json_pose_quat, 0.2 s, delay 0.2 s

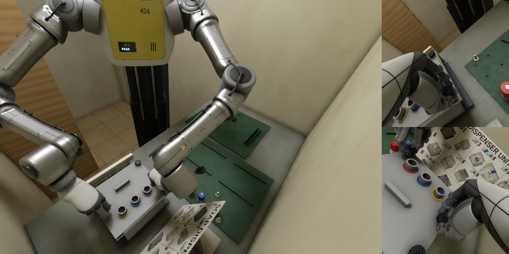R 626 -166 136, -2 0 -100, 64 77 -1, 17, tips 16 34 134, 26 68 136, 6 68 135, -11 47 60. L 582 51 133, 1 -1 -100, 85 53 0, 17, tips 16 -34 133, 26 -67 136, 6 -68 135, -11 -46 60. Base. Camera 923 49 752, -72 18 -67, 19 98 6
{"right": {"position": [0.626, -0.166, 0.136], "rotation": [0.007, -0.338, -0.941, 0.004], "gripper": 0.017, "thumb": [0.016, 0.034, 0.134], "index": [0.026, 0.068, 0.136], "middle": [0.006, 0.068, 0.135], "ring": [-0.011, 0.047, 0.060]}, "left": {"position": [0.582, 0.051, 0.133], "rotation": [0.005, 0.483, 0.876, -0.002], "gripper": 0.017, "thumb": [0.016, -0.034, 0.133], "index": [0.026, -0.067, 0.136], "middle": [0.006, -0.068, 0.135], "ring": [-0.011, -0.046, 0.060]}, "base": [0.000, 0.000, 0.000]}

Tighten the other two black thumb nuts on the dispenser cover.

{"right": {"rotation": [0.000, -0.689, -0.725, -0.001], "gripper": 0.003, "thumb": [0.016, 0.048, 0.130], "index": [0.024, 0.058, 0.133], "middle": [0.006, 0.061, 0.132], "ring": [-0.011, 0.046, 0.061]}, "left": {"position": [0.583, 0.049, 0.133], "rotation": [-0.001, 0.795, 0.607, 0.003], "gripper": 0.003, "thumb": [0.014, -0.047, 0.129], "index": [0.024, -0.056, 0.132], "middle": [0.006, -0.062, 0.132], "ring": [-0.011, -0.046, 0.061]}}
